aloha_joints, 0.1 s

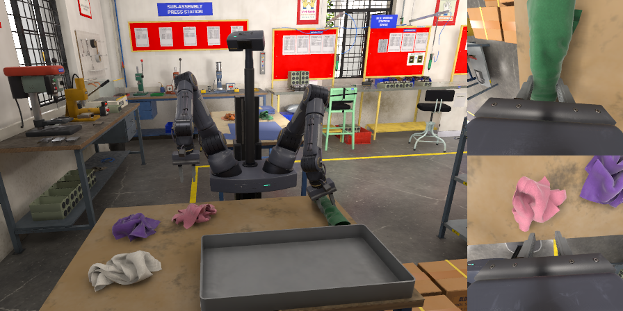R joints 6 7 -5 110 -22 60 -1, 377 -322 166, 0 0 -100, 1 -100 0, 40. L joints -10 41 -10 104 -49 50 40, 460 270 32, -1 38 -93, 0 -93 -38, 45. Torso joints 479. Base. Camera 1583 -213 665, -95 7 -32, 8 100 -3
[-0.181, 0.716, -0.182, 1.815, -0.858, 0.872, 0.697, 0.41, 0.105, 0.130, -0.088, 1.921, -0.380, 1.049, -0.017, 0.36, 0.479, 0.000, 0.000, 0.000]

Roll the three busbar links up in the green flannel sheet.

[-0.059, 0.674, -0.113, 1.816, -0.763, 0.801, 0.558, 0.32, 0.104, 0.131, -0.088, 1.918, -0.381, 1.052, -0.016, 0.36, 0.479, 0.000, 0.000, 0.000]
